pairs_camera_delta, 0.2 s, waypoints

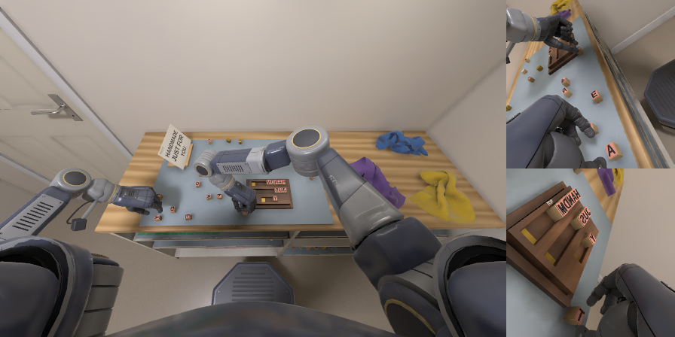R -31 156 643, -2 84 54, 100 5 -4, 16, tips 15 25 124, 15 69 125, 6 44 74, -10 40 66, -22 39 60. L -365 157 614, 0 58 81, -99 13 -10, 16, tips 15 -25 124, 15 -69 125, 6 -44 74, -10 -40 66, -21 -39 60. Base. Head 0 54. Camera 664, 0 -58 -82

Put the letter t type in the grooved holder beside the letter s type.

R: position x=+0 y=+6 z=+9 rotation rx=+0.1 ry=+0.0 rz=+0.0 grip=-4 thumb thumb_x=+0 thumb_y=+2 thumb_z=+0 index index_x=+0 index_y=-3 index_z=+0 middle middle_x=+0 middle_y=+0 middle_z=+0 ring ring_x=+0 ring_y=+0 ring_z=+0 little little_x=+1 little_y=+0 little_z=+0 | L: position x=+0 y=+0 z=+0 grip=-1 thumb thumb_x=+0 thumb_y=+0 thumb_z=+0 index index_x=+0 index_y=+1 index_z=+0 middle middle_x=+0 middle_y=+0 middle_z=+0 ring ring_x=+0 ring_y=+0 ring_z=+0 little little_x=+1 little_y=+0 little_z=+0 | base forward=+0 left=+0 turn_left=+0.0 | head pan=-0.1 tilt=+0.0
